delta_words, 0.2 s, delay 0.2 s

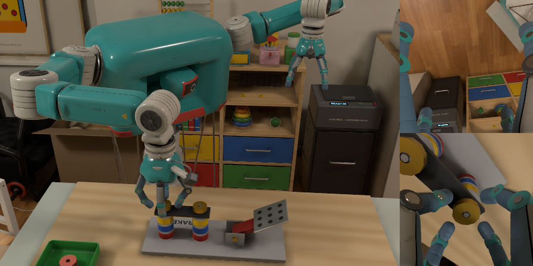R -84 577 712, -1 100 0, -100 -1 2, 43, tips 0 -28 123, 29 0 123, 0 28 123, -28 0 123. L 311 502 1195, 0 100 0, -86 0 -52, 126, tips 0 73 123, 73 0 123, 0 -73 123, -73 0 123. Camera 684, -1 50 87, 100 2 0

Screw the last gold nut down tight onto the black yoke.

R left 9 up 52 away 12 open 34t500481500i518500500m500519500r482500500 L right 0
